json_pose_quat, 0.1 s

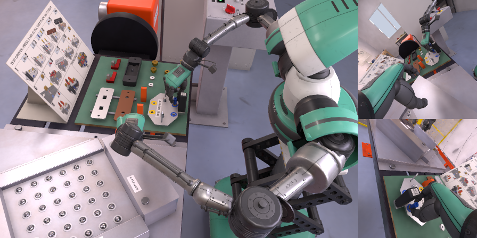R 451 -193 58, 3 3 -100, 77 64 5, 6, tips 15 31 124, 16 59 125, 6 45 63, -10 43 56, -22 42 51. L 561 117 178, 1 -21 -98, -4 98 -21, 67, tips 15 -6 125, 24 -88 126, 6 -88 125, -10 -40 66, -21 -39 59. Base. Camera 480 752 951, -4 -68 -73, -100 -2 7
{"right": {"position": [0.451, -0.193, 0.058], "rotation": [0.008, 0.425, 0.905, 0.022], "gripper": 0.006, "thumb": [0.015, 0.031, 0.124], "index": [0.016, 0.059, 0.125], "middle": [0.006, 0.045, 0.063], "ring": [-0.010, 0.043, 0.056], "little": [-0.022, 0.042, 0.051]}, "left": {"position": [0.561, 0.117, 0.178], "rotation": [0.004, -0.022, 0.994, -0.105], "gripper": 0.067, "thumb": [0.015, -0.006, 0.125], "index": [0.024, -0.088, 0.126], "middle": [0.006, -0.088, 0.125], "ring": [-0.010, -0.040, 0.066], "little": [-0.021, -0.039, 0.059]}, "base": [0.000, 0.000, 0.000]}

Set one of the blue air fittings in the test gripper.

{"right": {"position": [0.449, -0.197, 0.073], "rotation": [0.005, 0.418, 0.909, 0.013], "gripper": 0.010, "thumb": [0.015, 0.028, 0.124], "index": [0.015, 0.062, 0.125], "middle": [0.006, 0.044, 0.063], "ring": [-0.010, 0.043, 0.055], "little": [-0.021, 0.041, 0.051]}, "left": {"position": [0.560, 0.117, 0.178], "gripper": 0.068, "ring": [-0.010, -0.040, 0.065]}}
